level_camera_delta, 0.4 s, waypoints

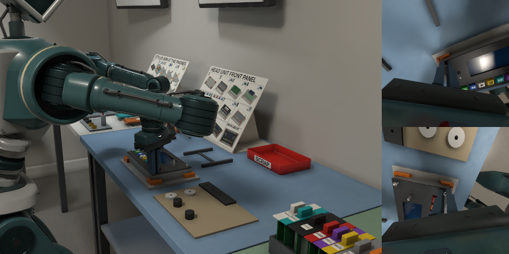R -111 455 1140, 0 100 0, -60 0 -80, 8. L -110 455 1377, 0 100 0, -15 0 -99, 8. Base. Camera 507, 0 27 96, 100 0 0

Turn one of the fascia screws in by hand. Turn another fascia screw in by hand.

R500500500500521500515 L500500500500521500515 B500500500
